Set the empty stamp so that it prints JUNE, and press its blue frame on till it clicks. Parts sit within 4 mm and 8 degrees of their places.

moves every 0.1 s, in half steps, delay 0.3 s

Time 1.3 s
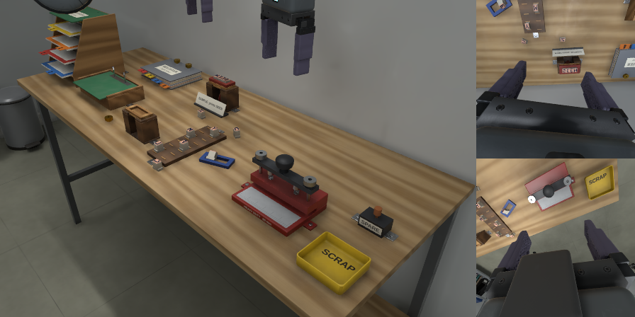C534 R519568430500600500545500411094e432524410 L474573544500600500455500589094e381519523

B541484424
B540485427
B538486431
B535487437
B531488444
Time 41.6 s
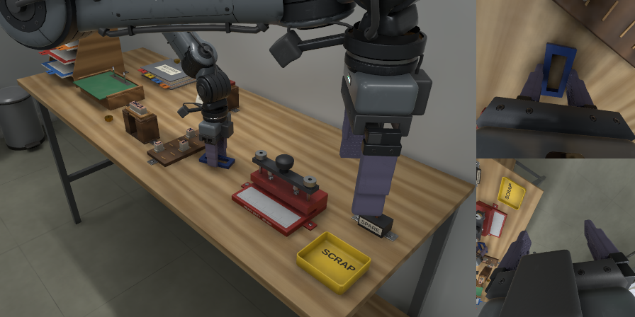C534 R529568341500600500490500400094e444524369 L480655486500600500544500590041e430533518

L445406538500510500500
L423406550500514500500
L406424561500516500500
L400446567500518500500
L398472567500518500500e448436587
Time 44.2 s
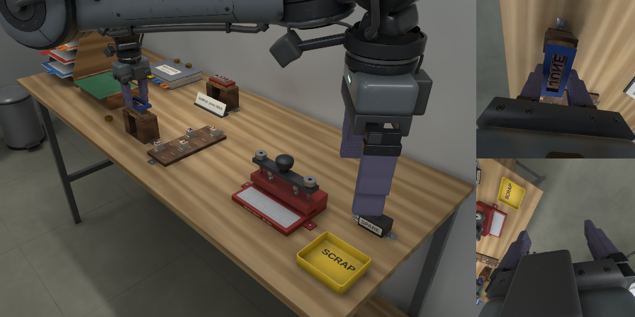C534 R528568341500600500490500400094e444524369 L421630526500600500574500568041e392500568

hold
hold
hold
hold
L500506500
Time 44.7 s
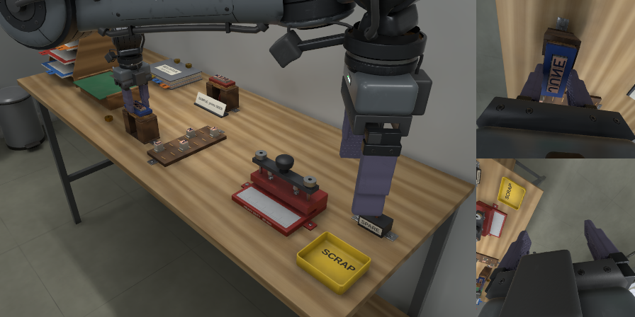C534 R528568341500600500490500400094e444524369 L421633525500600500574500568041e392503566

L499512501
L500514500
L500520500
L500526500
L500528500
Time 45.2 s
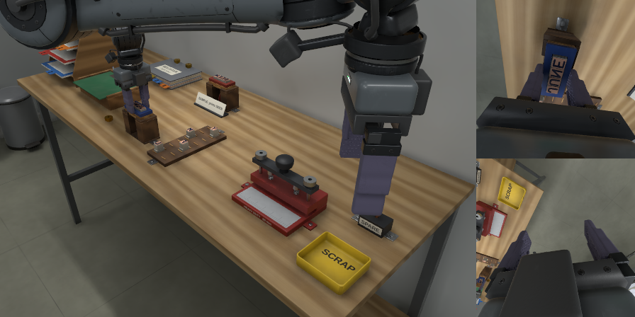C534 R529568341500600500490500400094e444524369 L421634525500600500574500568041e392503566

L500528500
hold
L500520500
L500512500
L500506500
L500498500
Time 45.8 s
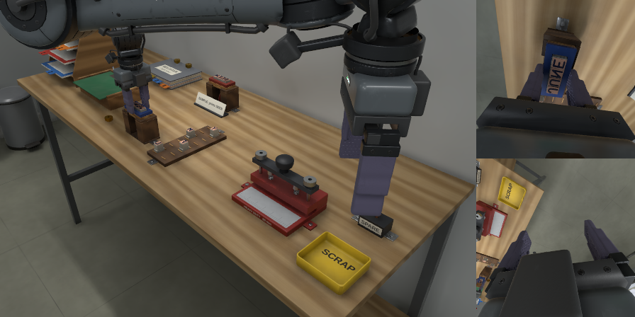C534 R528568341500600500490500400094e444524369 L421634525500600500574500567041e392504565

L500496500
L500494500
hold
hold
hold
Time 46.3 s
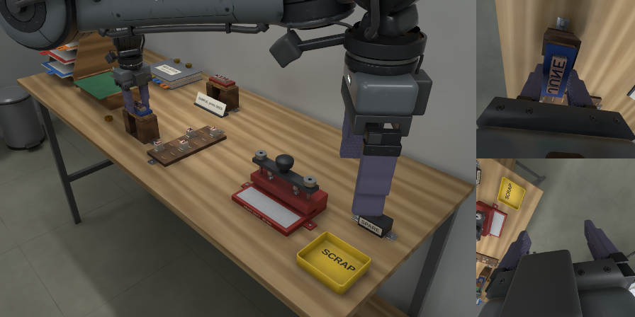C534 R529568341500600500490500400094e444524369 L421634525500600500574500568041e392503566

L500502500
L500504500
L500504500
L500504500500500500519
hold
hold
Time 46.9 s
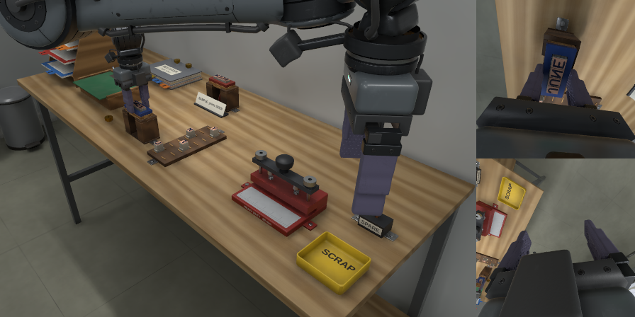C534 R529568341500600500490500400094e444524369 L421634525500600500574500568041e392503566

hold
hold
hold
hold
L500496500
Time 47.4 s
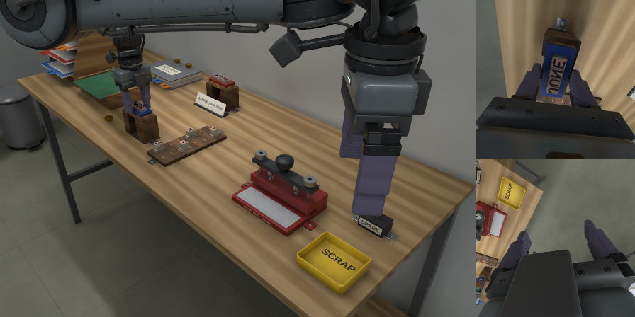C534 R528568341500600500490500400094e444524369 L421634525500600500574500568057e392504566

L500490500500500500510
L500474503
L501458501500500500515
L499444501
L499438499500500500510
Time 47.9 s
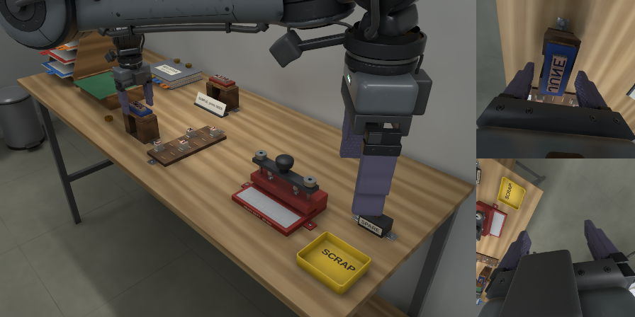C534 R528568341500600500490500400094e444524369 L421633525500600500574500568070e392503566

L500444500
L500454500
L500470500
L500486500
L501496499
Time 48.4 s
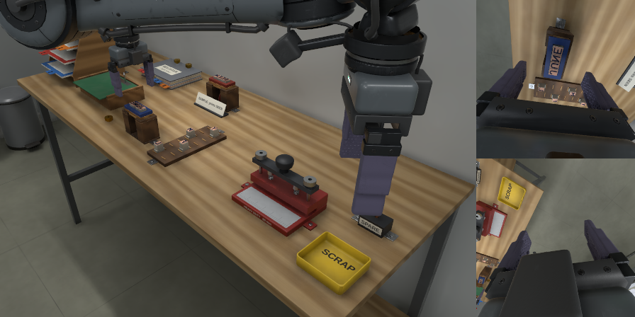C534 R529568341500600500490500400094e444524369 L421617525500600500574500568094e392493574

hold
hold
hold
hold
hold
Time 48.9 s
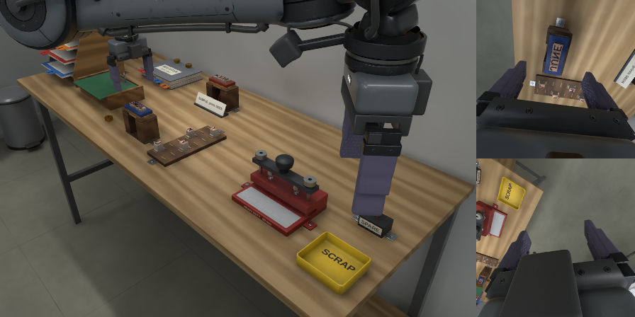C534 R529568341500600500490500400094e444524369 L421614525500600500574500568094e393490576

hold
hold
hold
hold
hold
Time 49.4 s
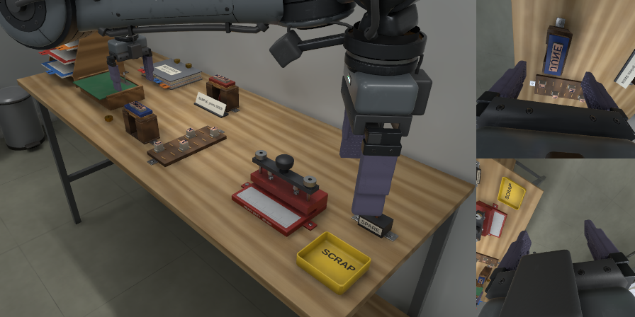C534 R528568341500600500490500400094e444524369 L421614525500600500574500568094e393490576

done
